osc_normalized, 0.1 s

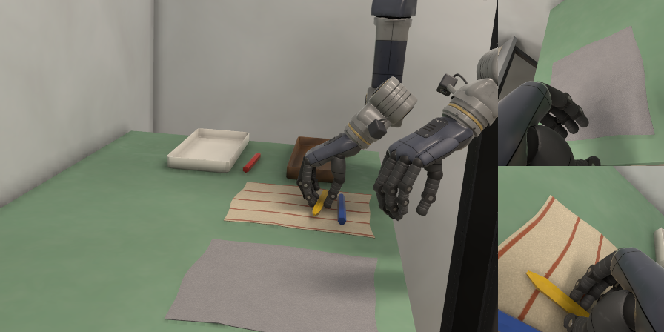R 328 -33 801, 3 -2 -100, 85 -52 3, 13, tips 16 31 125, 21 60 126, 4 58 126, -12 55 122, -27 55 109. L 356 266 894, 2 -1 -100, -99 17 -2, 35, tips 15 -21 125, 21 -72 125, 4 -72 125, -13 -73 122, -28 -74 109. Base. Camera 895 944 1176, -38 -89 -27, -93 38 5

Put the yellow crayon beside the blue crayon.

[0.002, -0.002, 0.042, 0.000, 0.000, 0.000, 0.60, 0.001, -0.006, 0.001, 0.000, 0.009, 0.000, 0.000, 0.008, 0.001, 0.000, 0.015, 0.001, 0.000, 0.015, 0.000, 0.000, 0.000, 0.000, 0.000, 0.000, 0.000, 0.26, 0.000, 0.000, 0.000, 0.000, 0.000, 0.000, 0.000, 0.000, 0.000, 0.000, 0.000, 0.000, 0.000, 0.000, 0.000, 0.000, 0.000, 0.000]
